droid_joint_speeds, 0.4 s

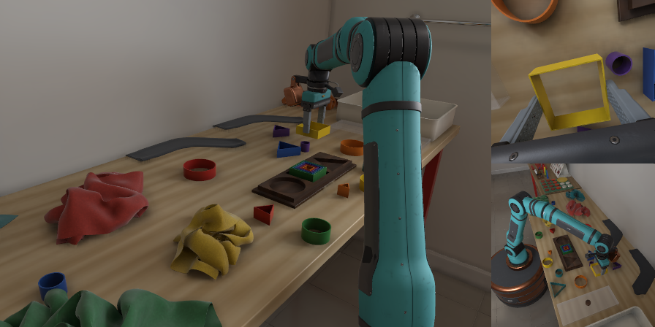R joints 69 22 82 0 76 -49, 356 -752 63, 0 0 -100, 34 94 0, 82. Camera 161 527 462, 29 -87 -39, -94 -33 3

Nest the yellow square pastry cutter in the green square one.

[-0.07, -0.36, 0.44, 0.00, -0.08, 0.07, 0.28]
